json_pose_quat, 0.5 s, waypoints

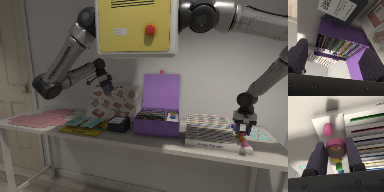R 230 -479 906, 6 0 -100, 2 100 0, 35. L 290 291 1073, 9 -38 -92, 97 24 0, 94. Base. Camera -679 -203 1253, 95 26 -20, 26 -96 0
{"right": {"position": [0.230, -0.479, 0.906], "rotation": [0.032, 0.011, 0.999, -0.001], "gripper": 0.035}, "left": {"position": [0.290, 0.291, 1.073], "rotation": [0.156, 0.605, 0.771, -0.123], "gripper": 0.094}, "base": [0.000, 0.000, 0.000]}

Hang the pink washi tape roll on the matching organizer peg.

{"right": {"position": [0.223, -0.494, 0.878], "rotation": [0.032, 0.011, 0.999, -0.002], "gripper": 0.030}, "left": {"rotation": [0.155, 0.605, 0.771, -0.123]}}
